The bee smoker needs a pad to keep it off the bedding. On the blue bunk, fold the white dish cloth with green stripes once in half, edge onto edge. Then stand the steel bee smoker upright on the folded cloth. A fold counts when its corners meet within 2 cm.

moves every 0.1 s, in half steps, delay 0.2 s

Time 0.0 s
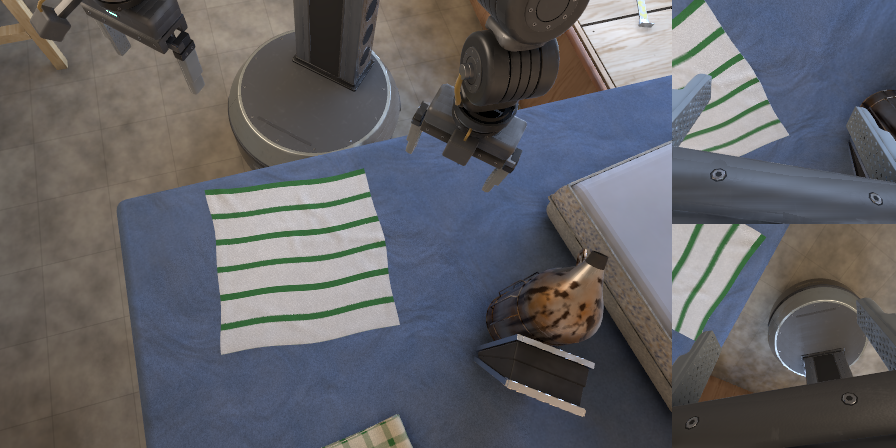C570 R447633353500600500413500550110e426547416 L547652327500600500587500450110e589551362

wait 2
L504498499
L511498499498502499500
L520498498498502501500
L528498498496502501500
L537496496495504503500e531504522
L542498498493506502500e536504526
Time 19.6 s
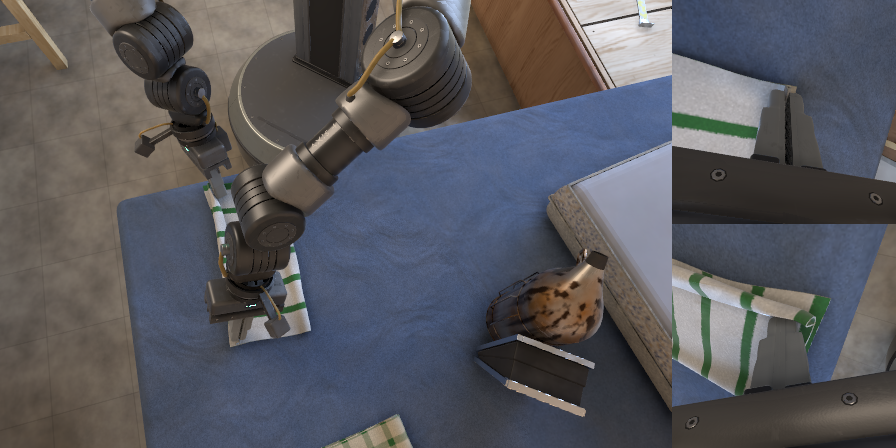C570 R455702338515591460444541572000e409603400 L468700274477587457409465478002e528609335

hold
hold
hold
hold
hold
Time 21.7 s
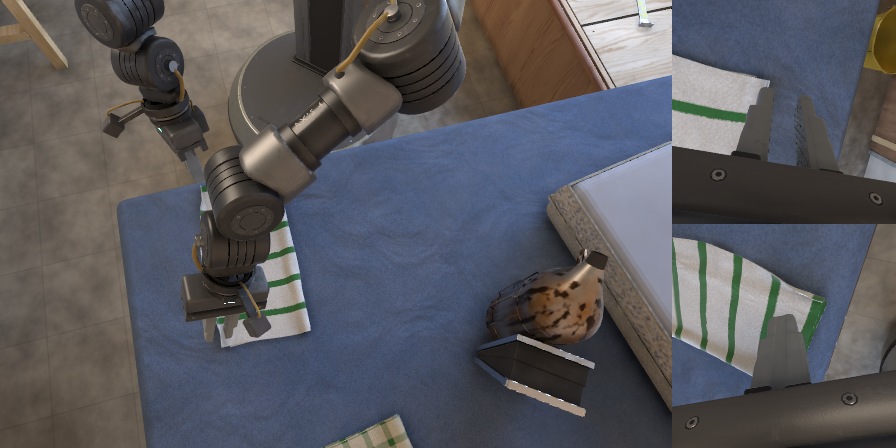C570 R449689339514591460444540573000e402591403 L462688273477587457409465478018e524602335

R459490540500506500500 L556476550483500509540
R455488545500508500500 L568470565479500514540e625470494
R450490548500508500500 L576468573476498518540
R449492549500508500500 L579468576476498518540
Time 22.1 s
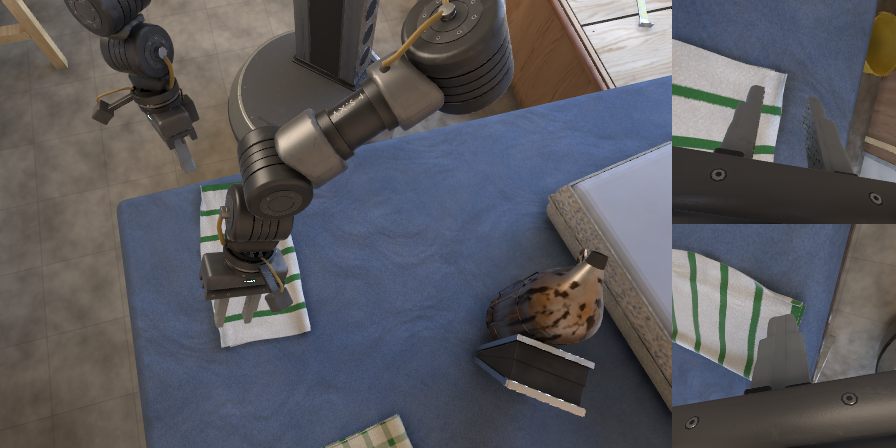C570 R441687346513591460448541575000e394588406 L473683283471579447412456482054e543597333

R448490547500508500500e451478529 L582468575474500515540
R450490548502508499500e456480528 L585470570474500515535
R450490548502508501500e455480532 L592472561474500515500e646538542
R452492548500508500500e455486532 L597474552475498513500e652556557
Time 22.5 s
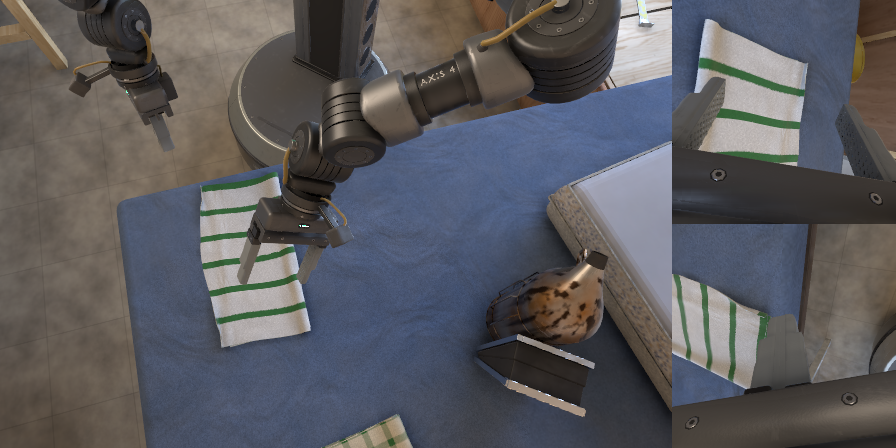C570 R432685354511591459451541577000e384585412 L487677295464567435417446489104e568596336

R461494540500506500500e462486528 L603476540477498506500e641550566
R468494530500504500500 L605480532478496497500e623536569
R482496518 L602484523479496485500e598522563
L602488516482494478500
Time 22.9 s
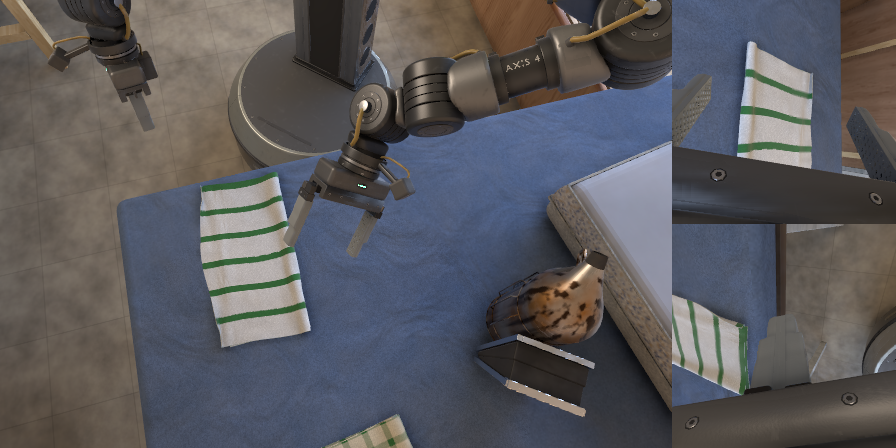C570 R423684363509591459455541579000e376582418 L509672305463554424419441498110e595605348

L602490508483492472500
L603492504483490472500
R500500500 L602490500483492474500
L603492498485492474500
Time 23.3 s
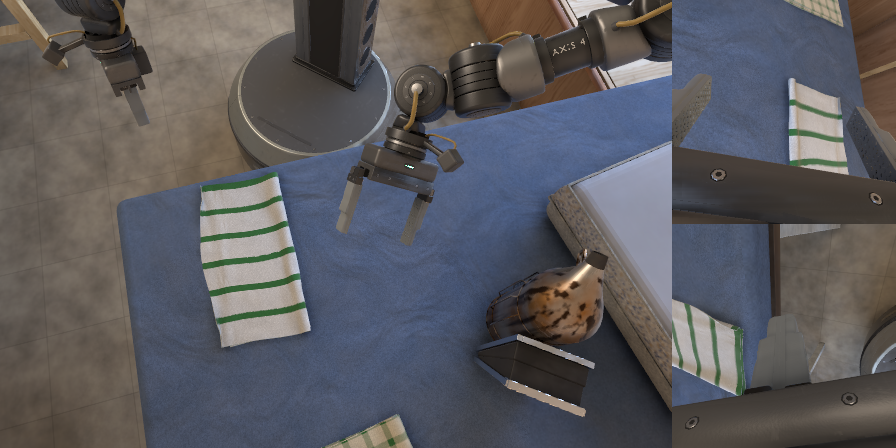C570 R423684363509591459455541579000e376581419 L529670307477550417410456499110e610608360

L604492494485492474500
L601490491485494474500
L603490490483494474500
L603490492482492476500
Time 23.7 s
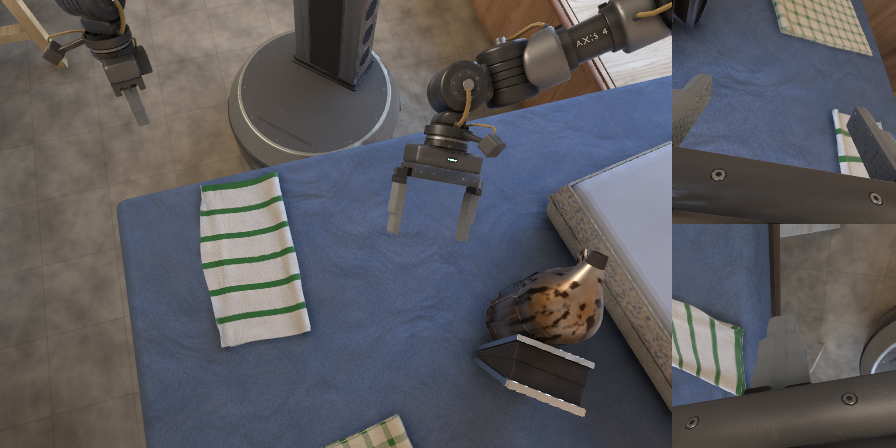C570 R423684363509591459455541579000e376581419 L549668306489544411404472498110e619610371

L602492493484492476500
L603490492484492476500
L601488491484492476500
L596490494486492477500
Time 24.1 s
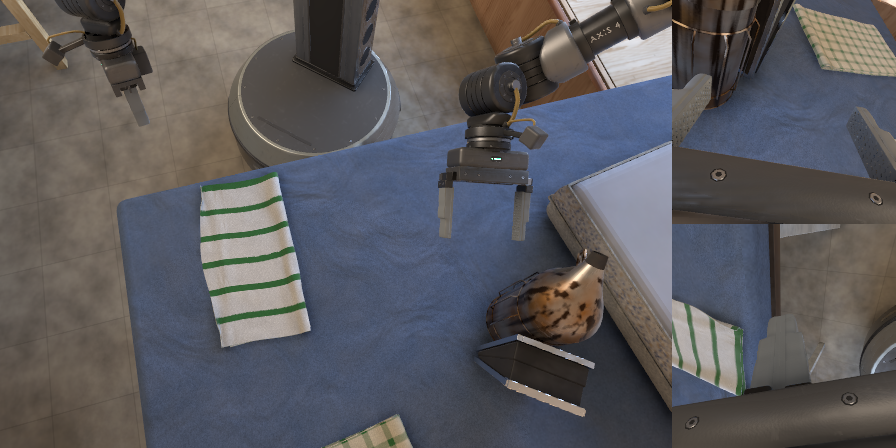C570 R423684363509591459455541579000e376581419 L567667305498537407401486496110e624609378

L581492495487494479500
L557492497490496484500
L530496499
L511498499
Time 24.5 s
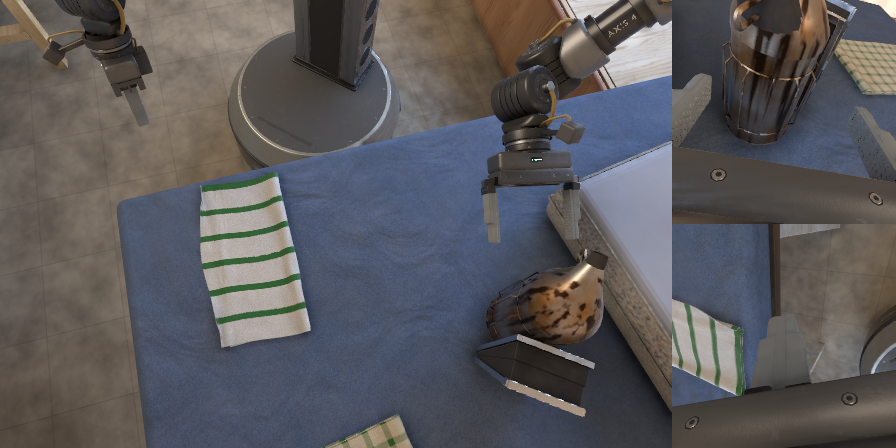C570 R423684363509591459455541579000e376582419 L584665304507528404400500493110e627607383

hold
hold
L498502479496494499500
L496504457492490500500
L495508442488486498500
